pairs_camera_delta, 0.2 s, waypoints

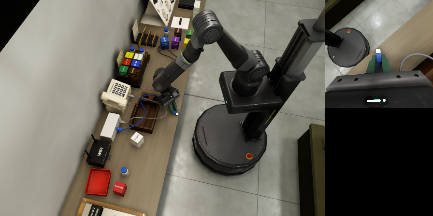R 64 14 1445, 31 77 56, -76 56 -34, 14. Base. Camera 1253, 0 -53 -85

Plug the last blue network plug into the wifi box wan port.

position x=+0 y=-8 z=-14 rotation rx=-0.7 ry=-0.2 rz=+1.0 grip=-9 | base forward=+0 left=+0 turn_left=+0.0
